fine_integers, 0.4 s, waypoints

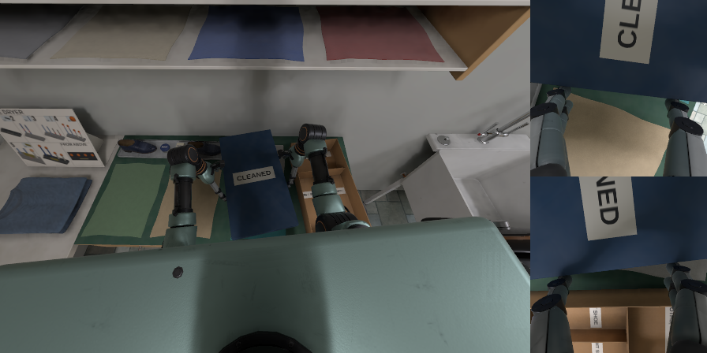R 490 -136 141, -3 29 -96, 100 4 -2, 126, tips 0 -75 145, 12 74 147, -12 74 147. L 456 151 140, 3 -30 -95, -98 -19 3, 126, tips 0 76 145, 12 -73 147, -12 -74 147. Base. Head -6 63. Camera 117 -6 835, 45 -4 -89, -10 -100 0
48997,-13558,14142,-20089,-20918,-2808,12610,0,-7542,14504,1151,7361,14682,-1152,7367,14672,45604,15125,14015,22466,-18523,3121,12610,0,7555,14545,1151,-7335,14691,-1152,-7409,14653,0,0,0,-978,10989

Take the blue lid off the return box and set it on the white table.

48965,-13427,14170,-20106,-20872,-2859,12610,0,-7442,14604,1152,7371,14729,-1151,7360,14675,45592,14993,14058,22506,-18457,3143,12610,0,7506,14528,1151,-7329,14748,-1152,-7410,14652,569,1218,431,-976,10988
